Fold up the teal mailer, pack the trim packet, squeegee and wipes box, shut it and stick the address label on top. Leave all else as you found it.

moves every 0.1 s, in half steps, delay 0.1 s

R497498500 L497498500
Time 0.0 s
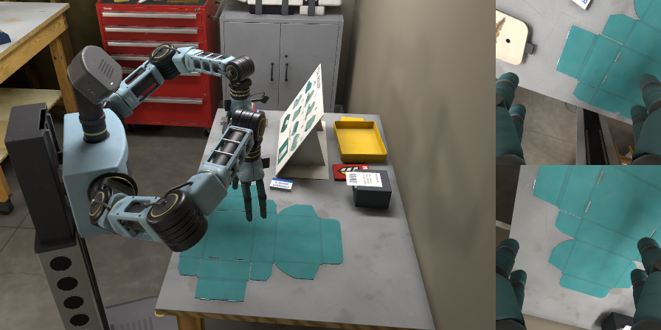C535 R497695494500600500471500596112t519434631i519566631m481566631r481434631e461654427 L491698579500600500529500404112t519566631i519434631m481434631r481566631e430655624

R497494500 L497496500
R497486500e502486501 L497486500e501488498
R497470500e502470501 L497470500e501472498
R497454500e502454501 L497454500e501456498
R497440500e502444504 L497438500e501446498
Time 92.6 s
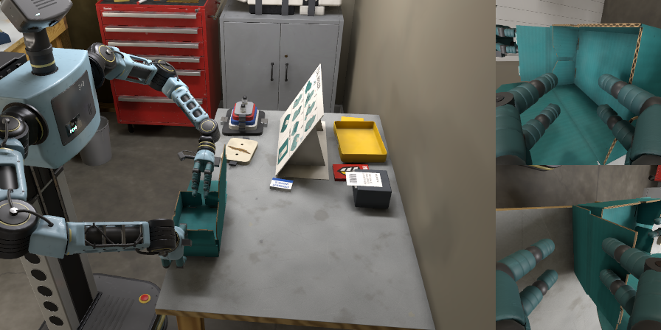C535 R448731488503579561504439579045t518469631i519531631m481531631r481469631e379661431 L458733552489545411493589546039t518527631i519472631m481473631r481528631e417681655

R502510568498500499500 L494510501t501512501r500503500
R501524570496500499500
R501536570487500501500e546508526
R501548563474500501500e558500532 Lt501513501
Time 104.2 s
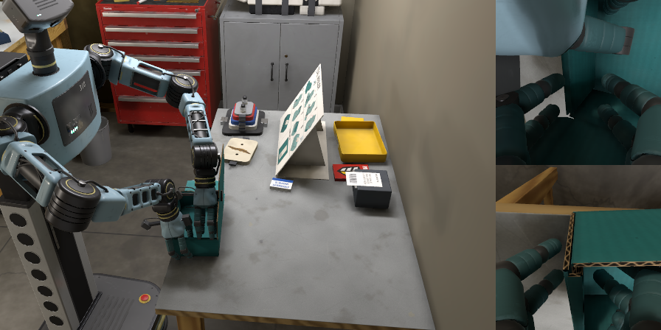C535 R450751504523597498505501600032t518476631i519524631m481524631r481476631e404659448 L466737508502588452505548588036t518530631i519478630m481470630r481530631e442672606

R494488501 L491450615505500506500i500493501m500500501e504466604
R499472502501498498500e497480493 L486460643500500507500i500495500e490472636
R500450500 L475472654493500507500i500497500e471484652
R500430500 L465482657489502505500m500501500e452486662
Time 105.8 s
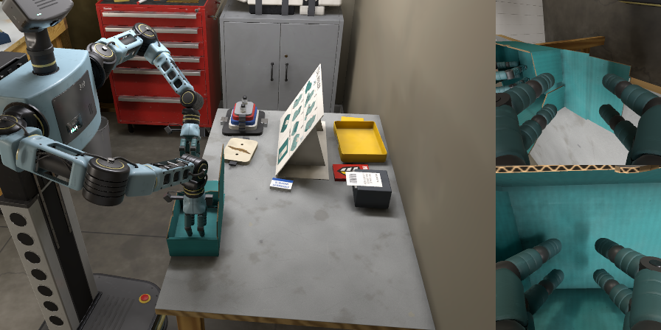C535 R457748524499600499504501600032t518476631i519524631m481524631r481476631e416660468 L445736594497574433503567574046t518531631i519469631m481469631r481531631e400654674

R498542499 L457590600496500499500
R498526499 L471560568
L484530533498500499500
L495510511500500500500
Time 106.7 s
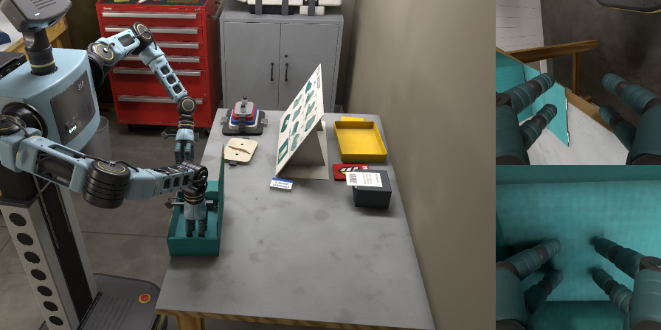C535 R457753524500600499504501600031t518476631i519523630m481523630r481475631e416664470 L439750609498572430503570572046t518531631i519469631m481469631r481531631e396654675

L502500497
Ri500503502m500503502r500501500 L505500496
hold
Rm500504502
Ri500504502
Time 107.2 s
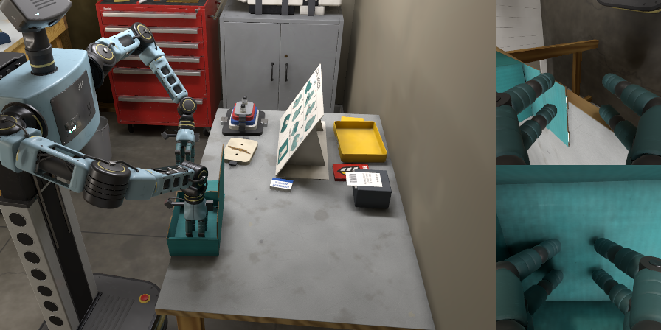C535 R457753524500600499504501600031t518476631i519523631m481523631r481475631e416664470 L439750609498572430503570572046t518531631i519469631m481469631r481531631e397654675

hold
Rm500505502
L498504499
Rt501500501i500505502 L497536498490498500500
Rm500506502 L495574494479496502500
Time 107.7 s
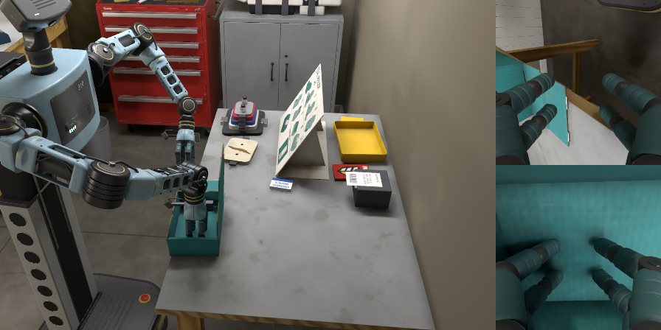C535 R457753524500600500504500600031t518476631i519523631m481523631r481475631e416664470 L439750609498572430503570572046t518531631i519469631m481469631r481531631e397655675

Rr500502500 L497594490472498502500
Rm500506501r500501500 L503594485472498502500e536594464
Ri500505501r500499500 L505580479476498500500e515594466
Ri500506501m500507501r500499500 L503552462483498500500e499574474
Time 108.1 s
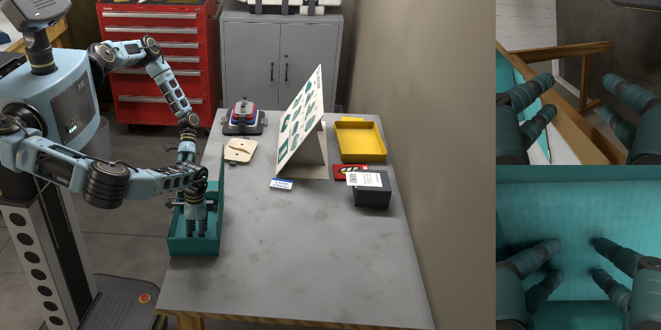C535 R458753524500600500504500600031t519476631i519523631m481523631r481477631e416664470 L439763607497561421502579561046t518531631i519469631m481469631r481531631e403665671

L499522450e491546486
Rt500499500 L499492450498498499500e488512499
R497518498 L498470462506498499500e487486511
L499448477510498500500
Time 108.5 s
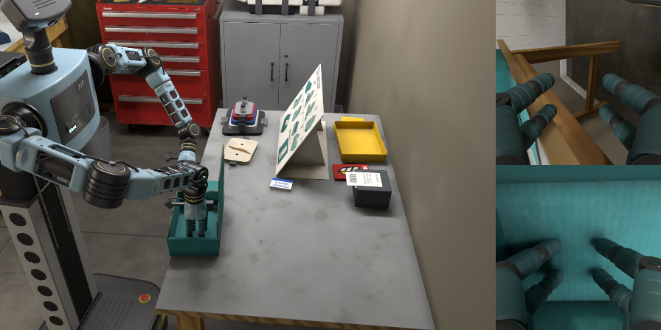C535 R458753524500600499504501600031t519476631i519524631m481523631r481476631e416664470 L439767600498556417501583556046t518531631i519469631m481470631r481531631e402674668

Ri500506502m500507502 L499434484514500501500
Rm500508502 L501420488520500500500m500499500
Ri500507502 L501414486523502499500
L501412481523500499500m500498500
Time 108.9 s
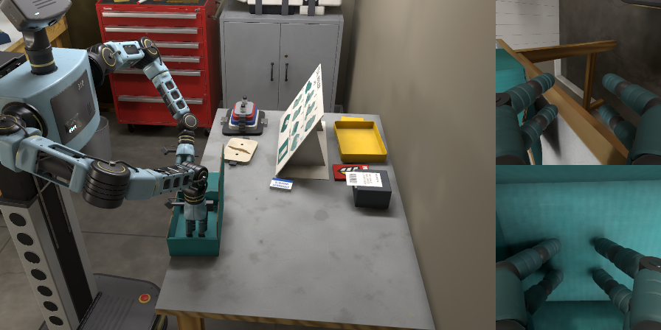C535 R458753524500600500504500600031t519476631i519523631m481523631r481476631e416664470 L439757598498563423501577563046t518531631i519469631m481470631r481531631e400666671

L502414474523502499500
L501420464523508499500
Rm500509502 L504426456520516500500
L509434450516522499500
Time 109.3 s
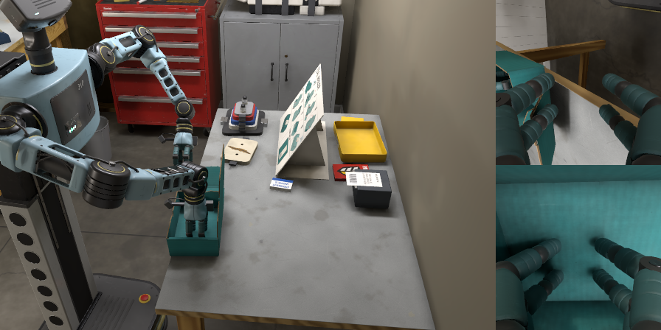C535 R458753524500600500504500600031t519476631i519523631m481523631r481476631e416664470 L439744594497573431503569573046t518531631i519469631m481470631r481531631e398657674

Ri500508502r500500501 L514442446511524498500m500497501
L521450441508526499500
L525460442507524500500
Rm500509502 L521474458
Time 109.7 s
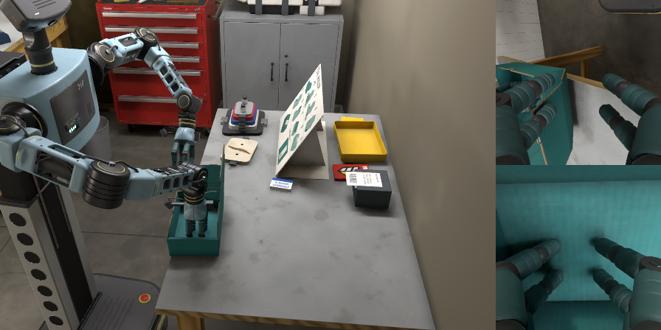C535 R458753524500600500504500600031t519476631i519524631m481524631r481476631e416664470 L441734586489577437513564576046t518531631i519469631m481469631r481531631e401658673

Rt500498501 L513486475503508500500
hold
Rm500509502r500499501
hold
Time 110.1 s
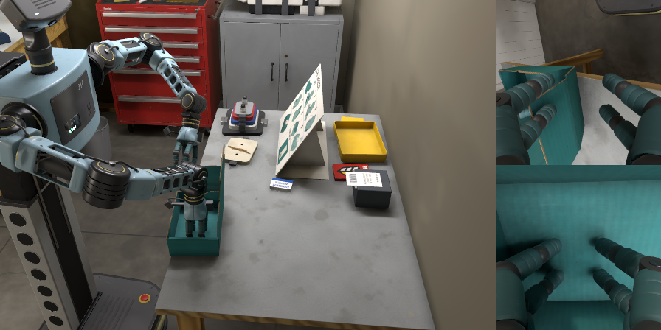C535 R458753524500600500504500600031t519477631i519524631m481524631r481476631e416664470 L443732582486578439517562576046t518531631i519469631m481469632r481531631e406662670

Ri500508502m500510502 Lm500499500
Rr500498500 L505500494500502500500
Rt500497500 L516494475
L528490454503504500500
L536492440503500500500m500499499
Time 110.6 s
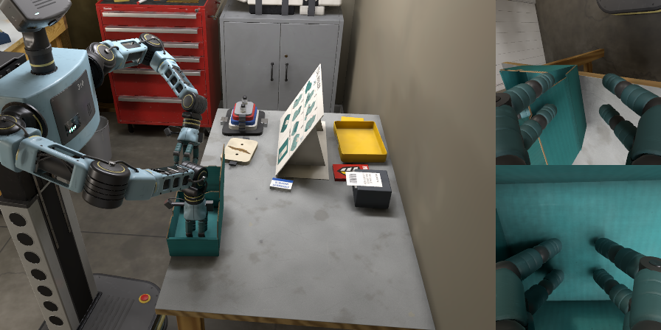C535 R458753524500600500504500600032t519476631i519524631m481524631r481476631e416664470 L444732580485578439518563576046t518531631i519469631m481469631r481531631e406662670

L536496433503492500500
L529504430503480500500
Rt500498501 L518514427503472500500m500498500
L510526425507468497500e535526466
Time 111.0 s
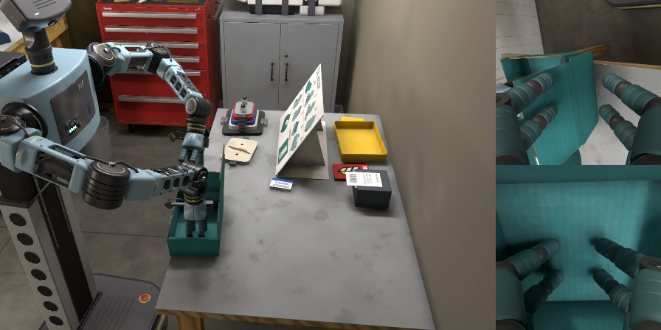C535 R458753524500600500504500600032t519475631i519524631m481524631r481476631e416664469 L449731570488579440514561578046t518531631i519469631m481469630r481531631e413669664

Ri500509502r500498501 L503536428514470498500m500498501e539532457
L500548436527478497500
L500554446537488497500m500497501
L501550461546494498500
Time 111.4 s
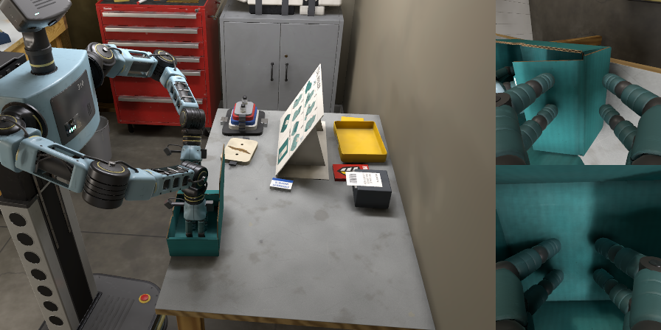C535 R458753524500600500504500600032t519476631i519524631m481524631r481476631e416664469 L450737560497584446503554584046t518531631i519469631m481470631r481531631e419674658

Rm500511502 L500544476551498498500
L501532486554500497500
Rr500497501 L501522491557500497500
L500516493554500497500
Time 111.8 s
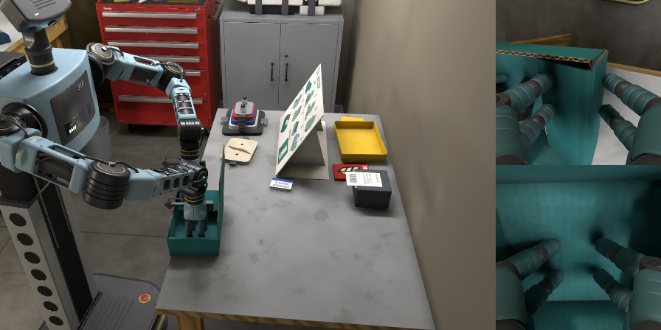C535 R458753524500600500504500600032t519476631i519524631m481524631r481476631e416664470 L450744556499595470502530595046t518531631i519469631m481467631r481531631e427679646

L500514493548500498500m500501501
L501510496533500499500
hold
Li500501501m500502500
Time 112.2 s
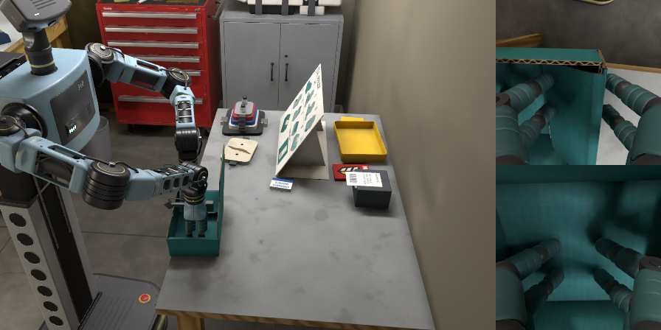C535 R458753524500600500504500600032t519476631i519524631m481524631r481476631e416664470 L450746555499600493502507600046t518531631i519468631m481467632r481531631e434680633

hold
Lm500502499
Lm500502499
Lt500495500r500495500
Rr500496501 L500508503504500501500m500501500
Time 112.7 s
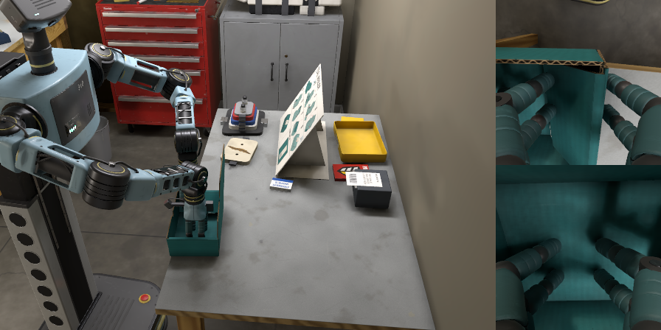C535 R458753524500600500504500600032t519476631i519524631m481524631r481476631e416664469 L450746555500600495502505600046t518531631i519469632m481468631r481531631e434680632

L500514503508500499500t500495500r500495500
L500520503510500500500t500501500r500494500
L499524504t500495499i500511498m500510499r500491498
Rr500495500 L500524507504500501500i500510498
